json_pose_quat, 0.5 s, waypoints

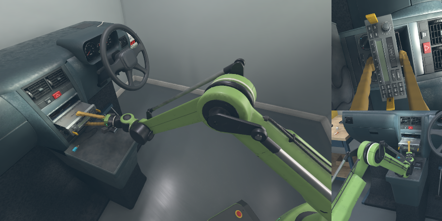R 903 688 154, 51 86 0, 0 0 100, 62. Camera 233 490 738, 65 -28 -70, -40 -92 0
{"arm": {"position": [0.903, 0.688, 0.154], "rotation": [0.186, 0.185, 0.682, 0.683], "gripper": 0.062}}

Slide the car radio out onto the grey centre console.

{"arm": {"position": [0.853, 0.638, 0.165], "rotation": [0.187, 0.183, 0.683, 0.682], "gripper": 0.051}}
